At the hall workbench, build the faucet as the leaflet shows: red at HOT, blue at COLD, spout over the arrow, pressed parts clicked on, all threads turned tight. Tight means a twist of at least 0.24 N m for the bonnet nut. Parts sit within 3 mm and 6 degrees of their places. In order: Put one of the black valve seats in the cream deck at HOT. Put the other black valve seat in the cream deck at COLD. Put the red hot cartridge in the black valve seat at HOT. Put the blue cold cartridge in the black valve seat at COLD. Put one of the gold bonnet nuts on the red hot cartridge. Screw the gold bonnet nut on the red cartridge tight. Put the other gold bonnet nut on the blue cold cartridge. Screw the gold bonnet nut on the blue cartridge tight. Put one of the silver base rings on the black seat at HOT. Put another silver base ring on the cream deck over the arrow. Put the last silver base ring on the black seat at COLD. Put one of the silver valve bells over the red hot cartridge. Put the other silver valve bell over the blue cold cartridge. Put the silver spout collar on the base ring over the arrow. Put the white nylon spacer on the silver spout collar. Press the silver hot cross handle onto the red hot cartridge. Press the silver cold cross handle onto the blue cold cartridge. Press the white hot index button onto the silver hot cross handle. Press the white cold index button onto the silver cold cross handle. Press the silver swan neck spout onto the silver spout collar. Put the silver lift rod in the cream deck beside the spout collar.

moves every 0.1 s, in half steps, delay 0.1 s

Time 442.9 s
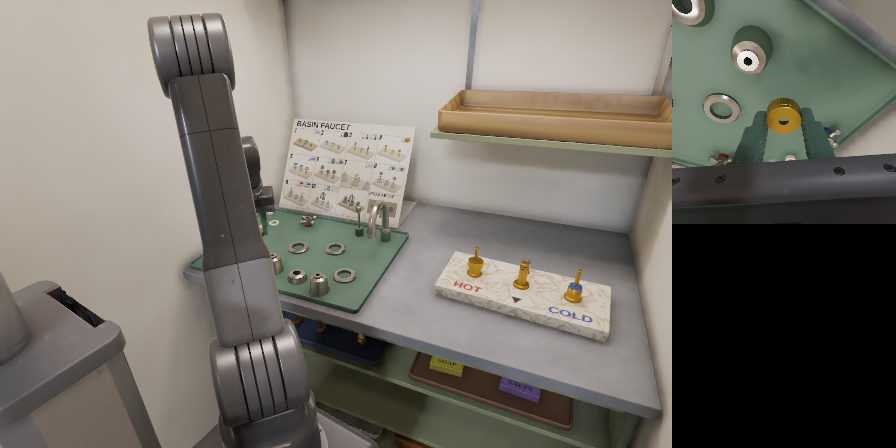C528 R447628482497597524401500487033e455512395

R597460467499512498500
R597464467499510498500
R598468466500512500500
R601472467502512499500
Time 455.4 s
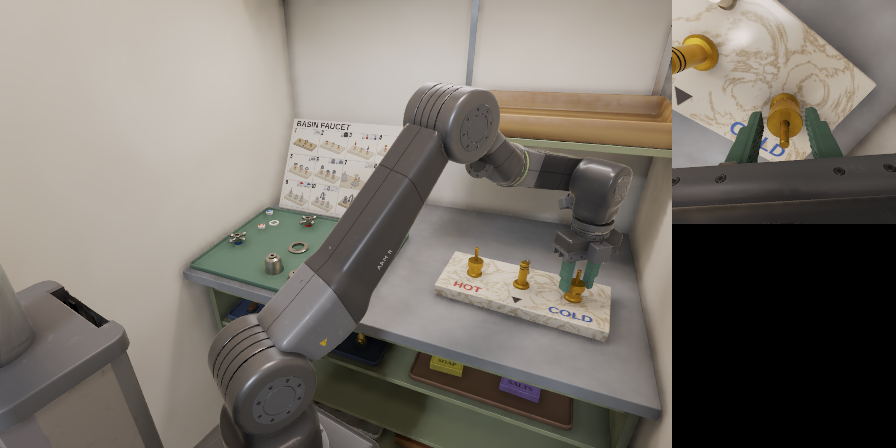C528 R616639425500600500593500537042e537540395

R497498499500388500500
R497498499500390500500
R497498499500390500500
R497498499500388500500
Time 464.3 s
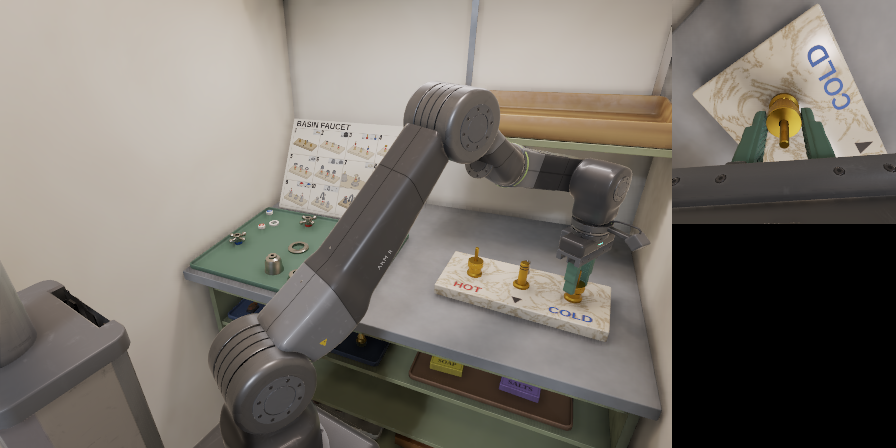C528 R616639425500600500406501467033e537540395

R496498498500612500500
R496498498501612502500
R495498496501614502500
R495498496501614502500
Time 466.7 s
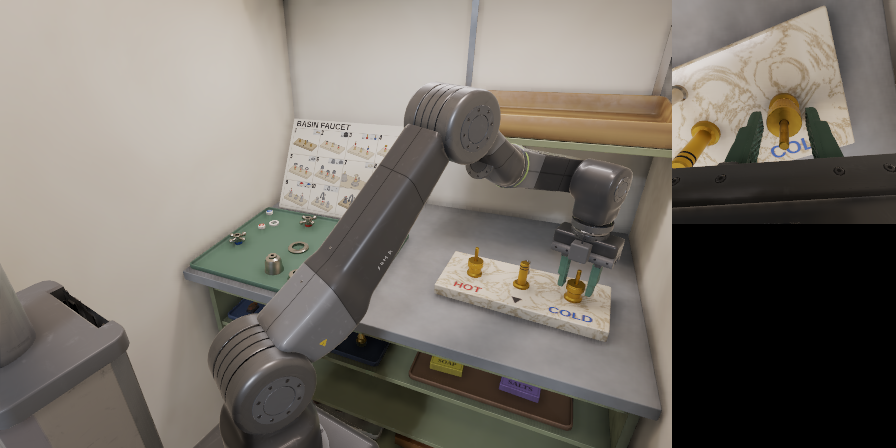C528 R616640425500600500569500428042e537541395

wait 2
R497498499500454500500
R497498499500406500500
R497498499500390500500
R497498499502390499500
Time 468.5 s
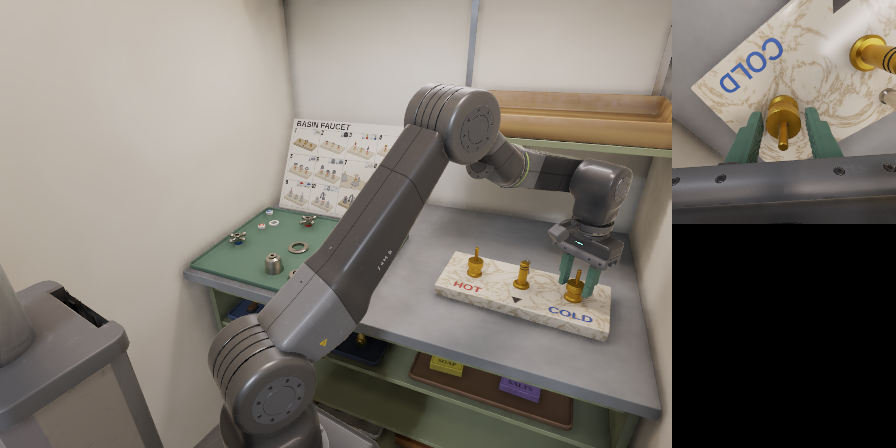C528 R616640425500600500436500577042e537541396

R497498499502388499500
R497498499502388499500
R499496498499390498500
R497498499499390498500
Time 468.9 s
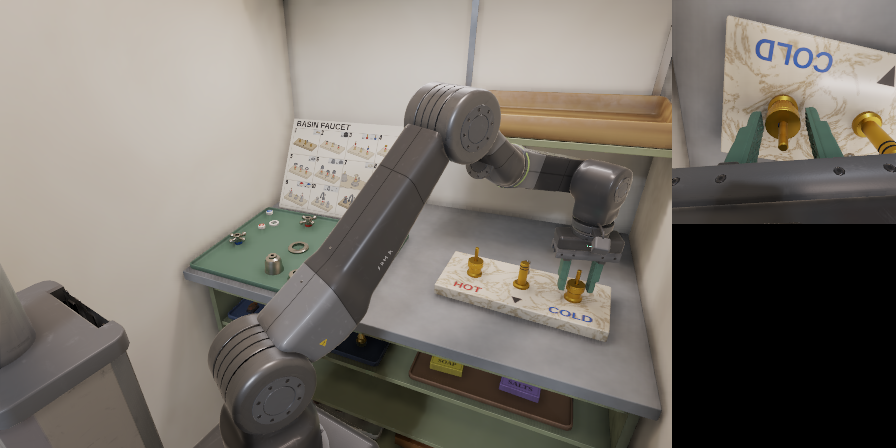C528 R616639425500600500400500504042e537541395

R497498499500388500500
R497498499500388500500
R497498499500390500500
R497498499500398500481
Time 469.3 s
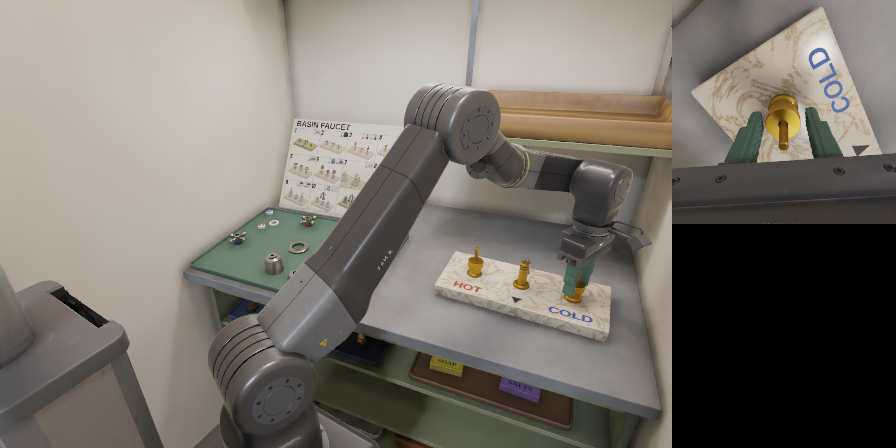C528 R616640425500600500430500429042e537541395

R497498499500436500500
R497498499500476500500
hold
hold
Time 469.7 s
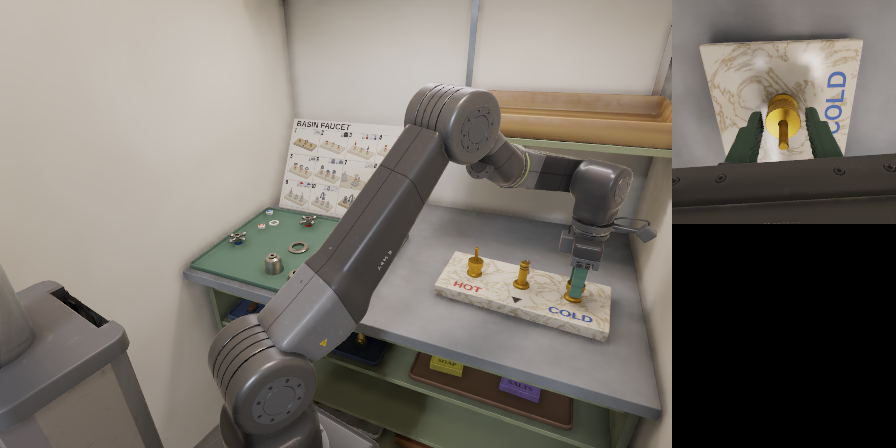C528 R616640425500600500454500411033e537541396

hold
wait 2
R497498499500546500500
R497498499500590500500
R496498498500604500500
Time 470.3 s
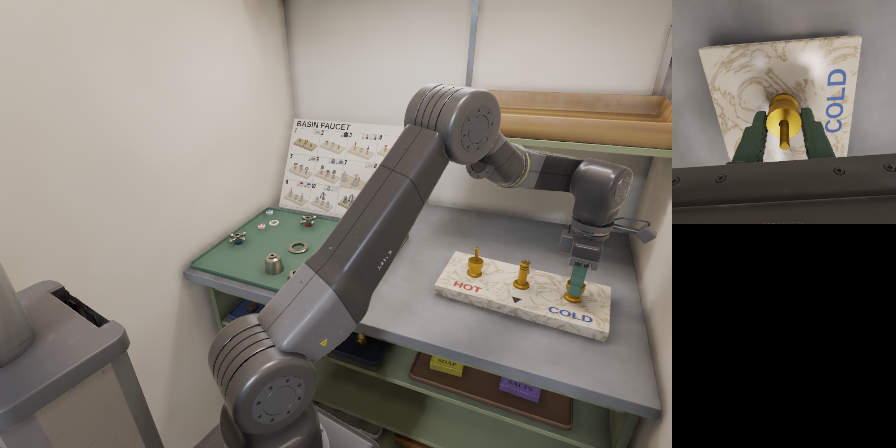C528 R616640425500600500434500425033e537541395

R496498498500606500500
R496498498500606500500
R496498498500606500500
R496498498500606500500
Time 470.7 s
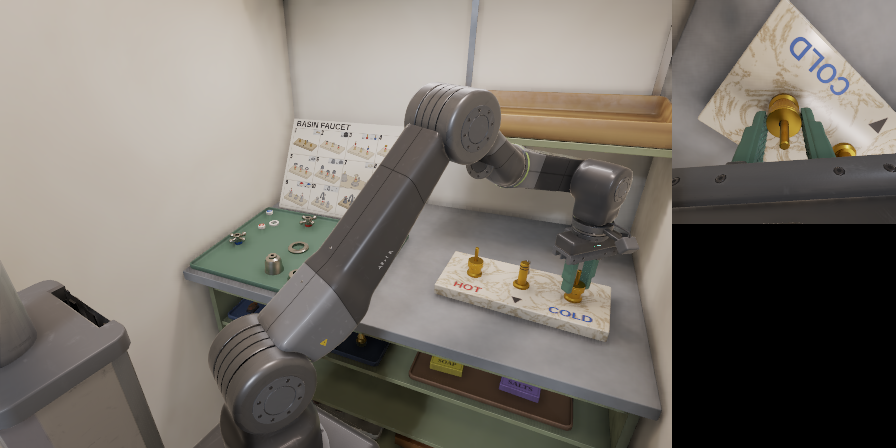C528 R616640425500600500400500494033e537541395

R496498498500606500500
R495498496500606500500
R495498496500608500500
R495498496498608501500
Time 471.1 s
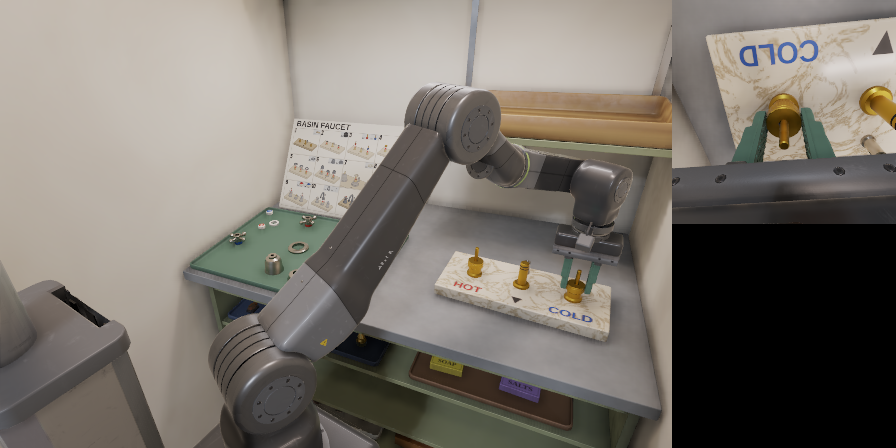C528 R616640425500600501426500567033e537540395

R493498497498606501500
R493498497500606500500
R494498499500606500500
R494498499501606502500
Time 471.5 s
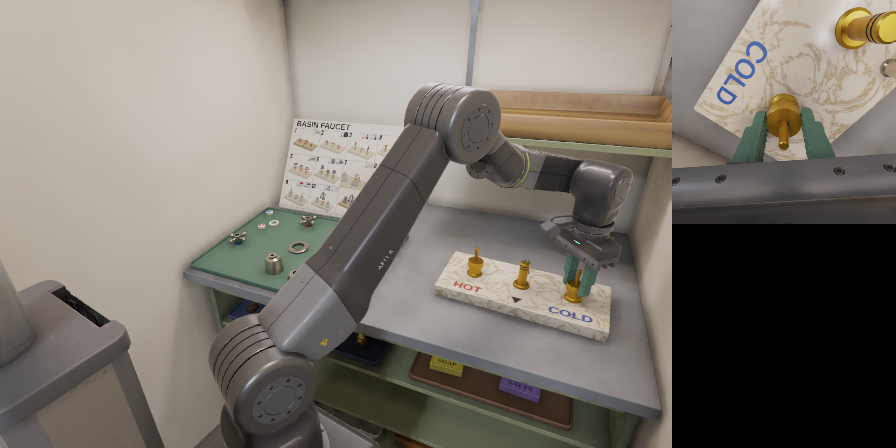C528 R616640425501600500498500600033e537540395

R494498499501606502500
R494498499501606502500
R494498499501602502500
R494498499501584502500
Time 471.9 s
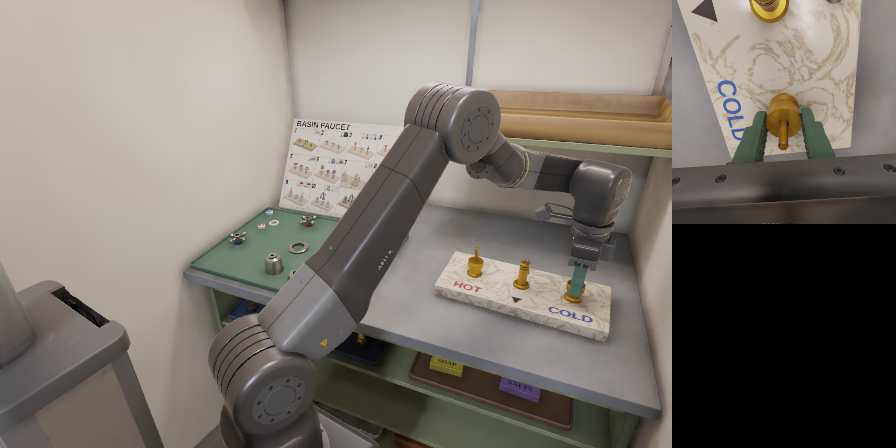C528 R616640425500600500570500572033e537541395

R494498499501562502500
R496498501500552500500
R496498501500550500500
R496498501500550500500
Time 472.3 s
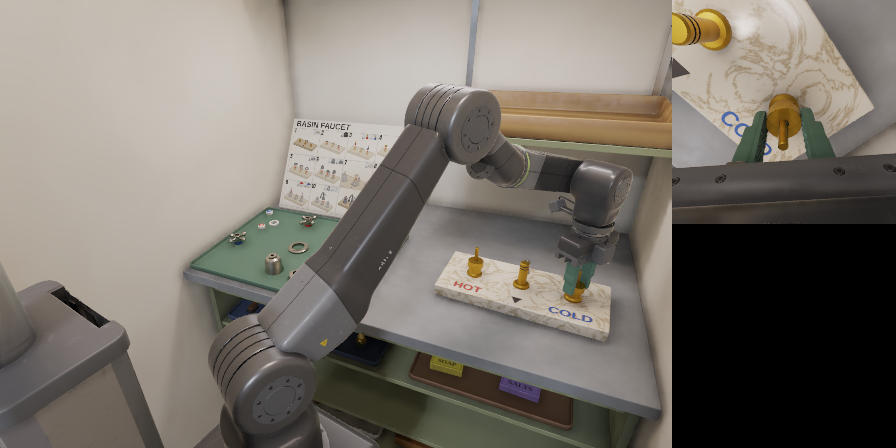C528 R616640425500600500595500532033e537541396

R496498498500552500500
R496498498500552500500
R496498498500552500500
R497498499500484500500
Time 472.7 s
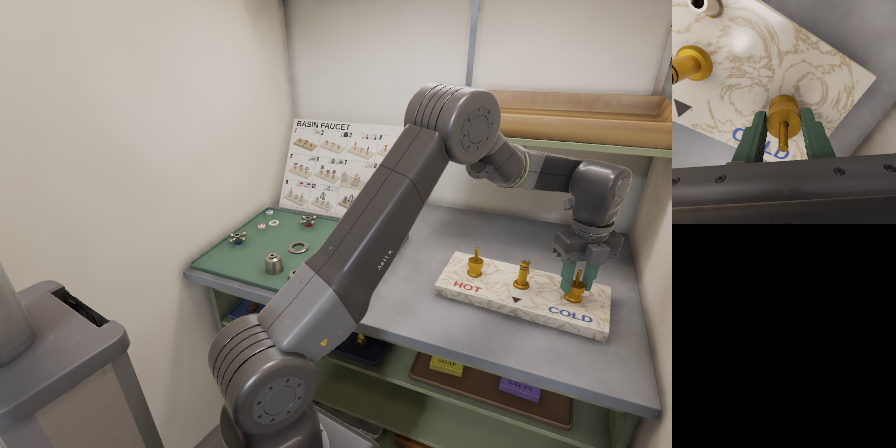C528 R616640425500600500600500497034e537541395

hold
hold
hold
hold
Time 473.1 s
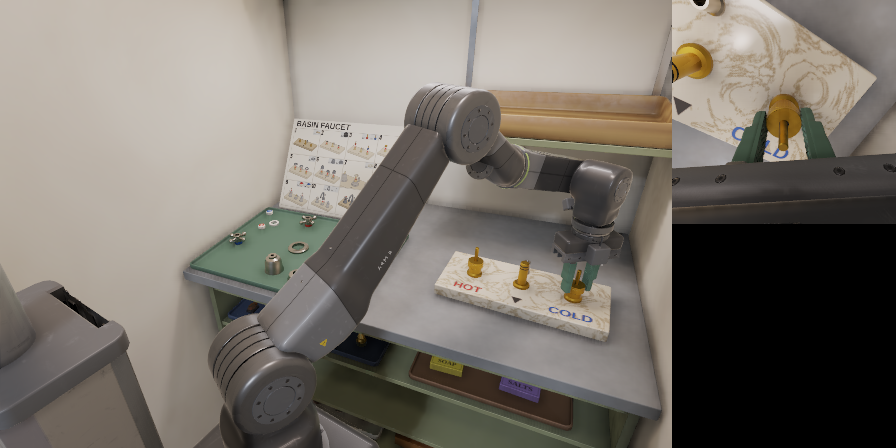C528 R616640425500600500600500508033e537541395

R497498499500512500500
R497498499500524500500
R497498499500534500500
R497498499500536500500
R497498499500536500500
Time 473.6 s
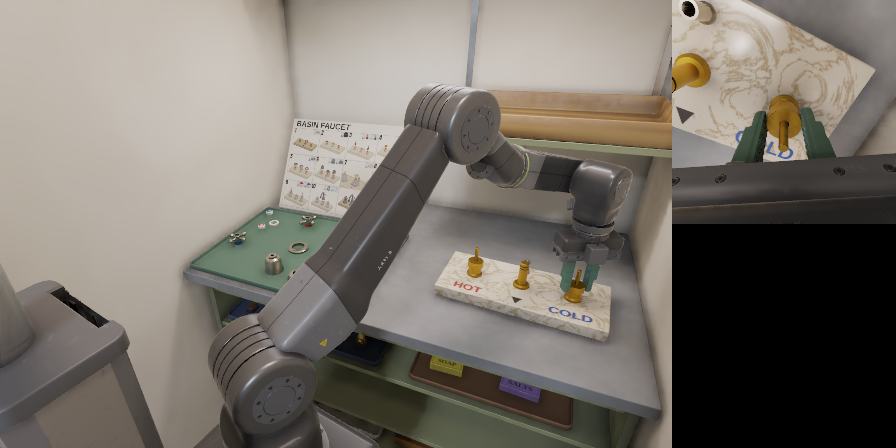C528 R616640425500600500600500492033e537541396

R497498499500536500500
R497498499500534500500
R497498499499530498500
R497498499499522498500
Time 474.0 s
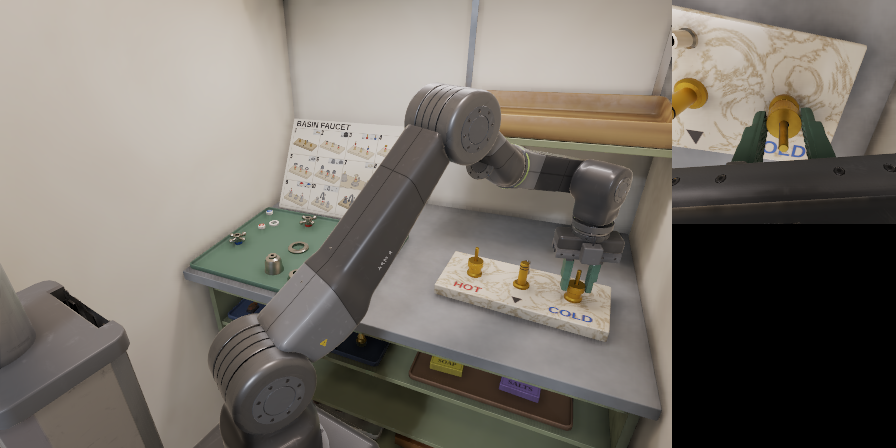C528 R616640425500600500595500468033e537541396

hold
hold
R497498499502504499510
hold
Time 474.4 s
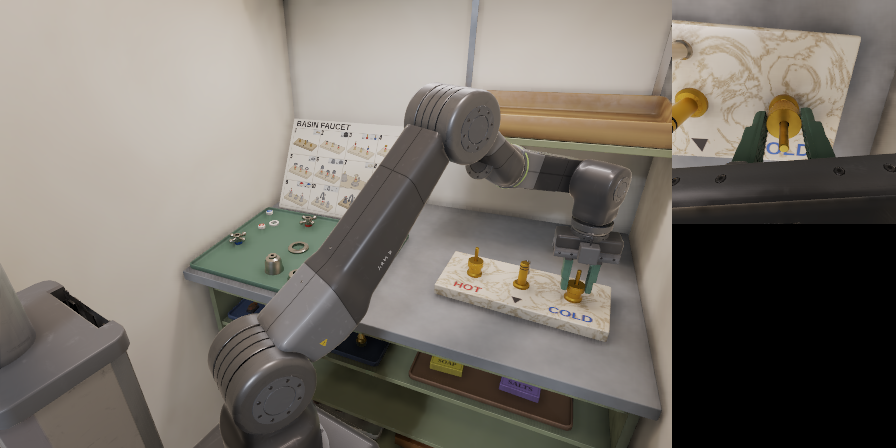C528 R616640425500600499593500463033e537541396

hold
hold
R497498499500502500500
hold
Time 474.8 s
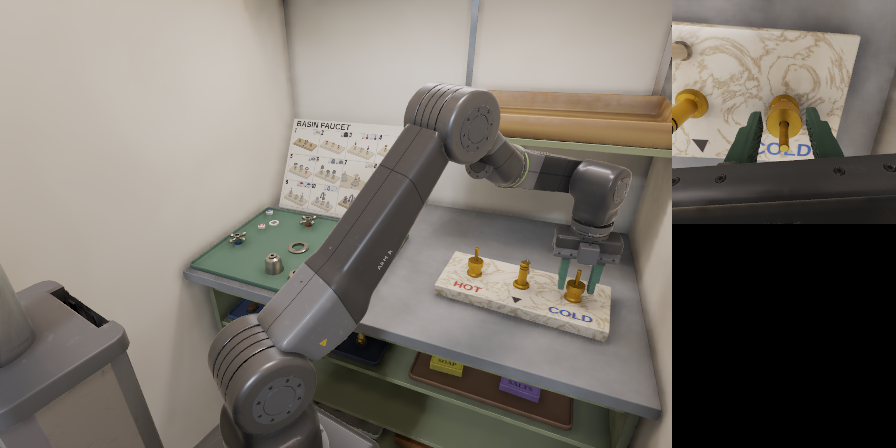C528 R616640425500600500592500462043e537541396

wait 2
R497476499
R494452499500498500500
R481424496500492500500
R461414493500482500500
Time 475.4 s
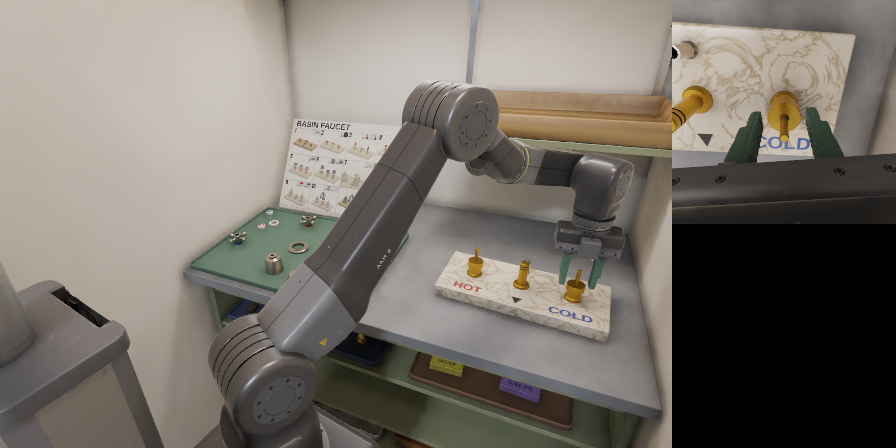C528 R615633425500600500593500463043e534537394

R425428486500466500500
R393456479500450500500
R376470476500442500500
R376472476500440500500
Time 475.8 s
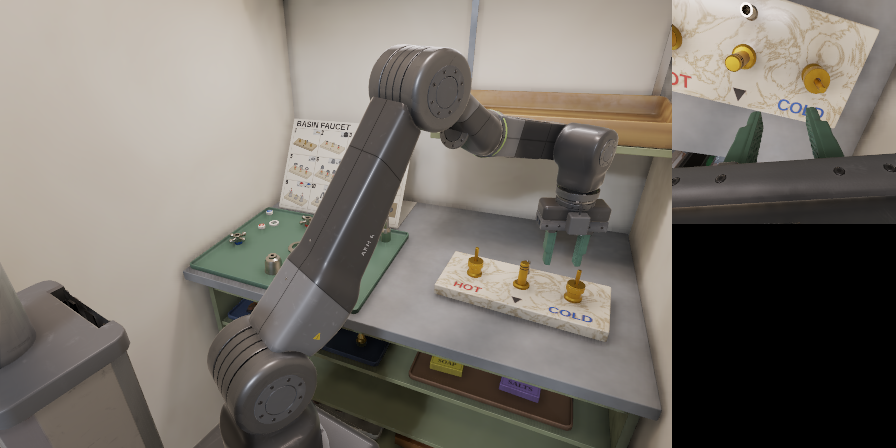C528 R597620421501600500600499491043e517521387

R378474482498440501500
R383478488498440501525
R387482498498442501500
R391484504501442502500
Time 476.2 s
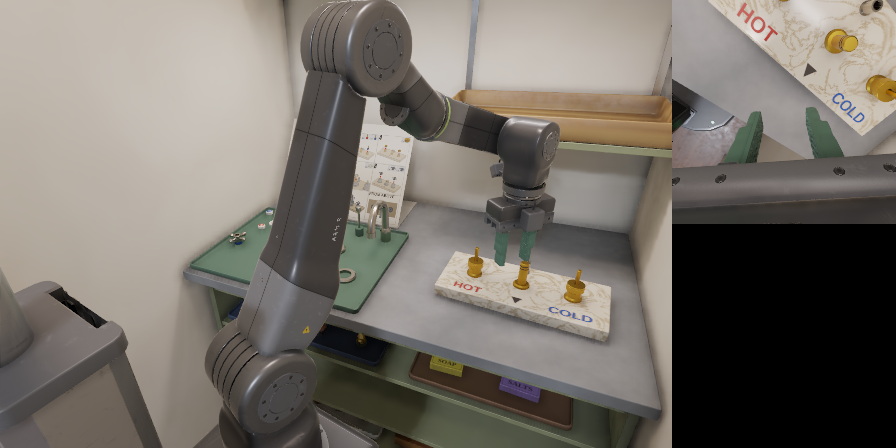C528 R572615418501600500593499536043e498511379

R396486515501440502500
R401490525498440501500
R405494534498442501500
R411496540501442502500
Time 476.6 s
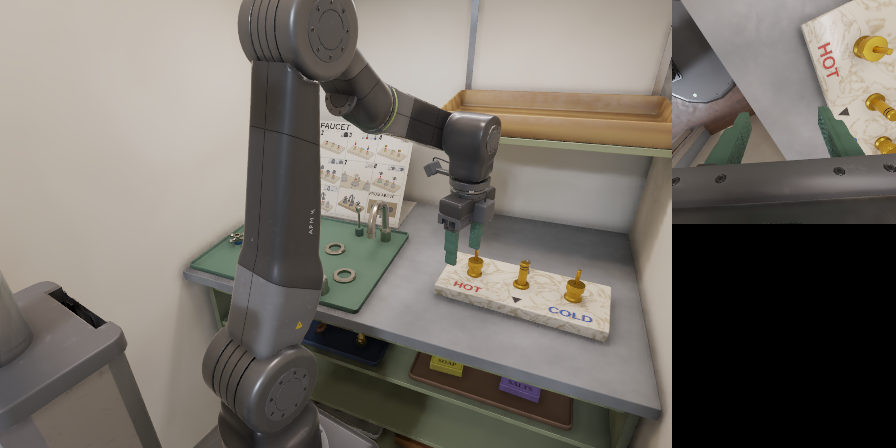C528 R549613423501600500568500573068e485506374

R413498543501440502500
R412500546500440500500
R414504552500442500500
R418506557499442503500
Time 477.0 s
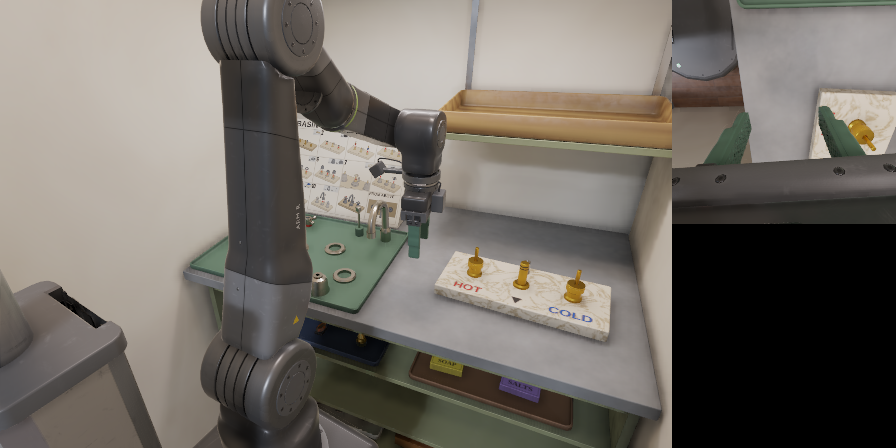C528 R530613433501600500529500596068e478505373

R423514565499442503500
R426522573501442502500
R430530582501442502500
R435536589501442502500
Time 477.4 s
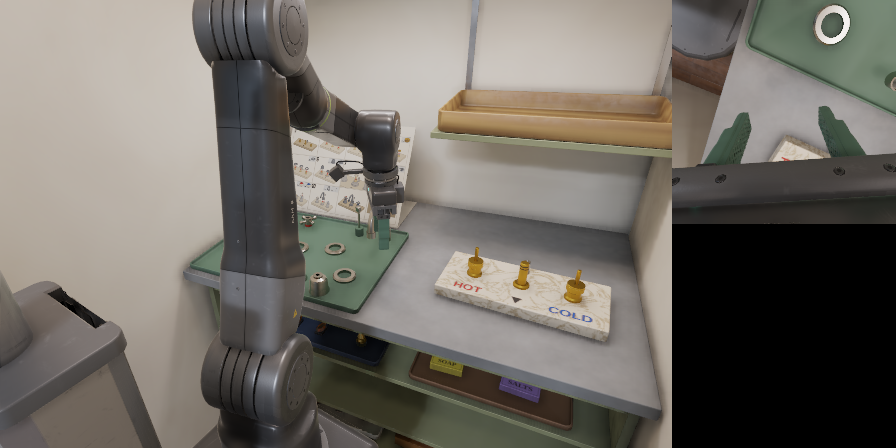C528 R514616448500600500485500599068e476507382

R440544597501442502500
R448550601500444500500
R452554603500446500500
R455554604501448502500
